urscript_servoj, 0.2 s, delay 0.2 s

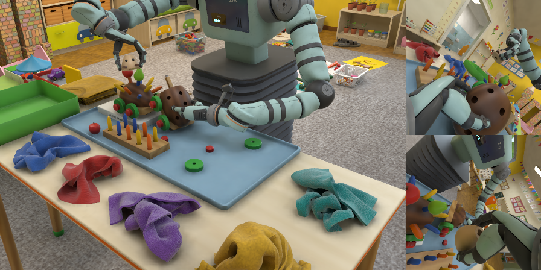R joints 75 31 -32 72 142 -116 -56, 544 -30 217, 18 36 -92, -76 64 10, 49, tips 13 8 104, 20 69 105, 5 69 105. L joints 23 38 -22 96 135 -58 22, 454 96 92, -39 -91 -11, -92 39 6, 34, tips 13 -6 105, 12 -68 105, 5 -38 52. Torso joints 191. Base. Camera 1280 909 609, -66 -58 -47, -66 75 -1
servoj([1.3129, 0.5374, -0.5618, 1.2612, 2.4776, -2.0179, -0.9725]) # right
rq_move(100) # right
set_thumb([0.013, 0.008, 0.104]) # right
set_index([0.020, 0.069, 0.105]) # right
set_middle([0.005, 0.069, 0.105]) # right
servoj([0.3984, 0.6682, -0.3784, 1.6670, 2.3490, -1.0117, 0.3877]) # left
rq_move(146) # left
set_thumb([0.013, -0.006, 0.105]) # left
set_index([0.012, -0.068, 0.105]) # left
set_middle([0.005, -0.038, 0.052]) # left
set_torso([0.191])
set_base([0.000, 0.000, 0.0000])

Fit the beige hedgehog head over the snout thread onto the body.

servoj([1.1357, 0.5619, -0.5294, 1.6525, 2.5364, -2.0179, -1.0586]) # right
rq_move(148) # right
set_thumb([0.013, 0.018, 0.104]) # right
set_index([0.019, 0.064, 0.105]) # right
set_middle([0.005, 0.063, 0.104]) # right
servoj([0.3980, 0.6662, -0.3771, 1.6659, 2.3533, -1.0131, 0.3865]) # left
rq_move(192) # left
set_thumb([0.016, -0.037, 0.099]) # left
set_index([0.015, -0.043, 0.100]) # left
set_middle([0.005, -0.037, 0.054]) # left
set_base([0.000, 0.000, 0.0002])
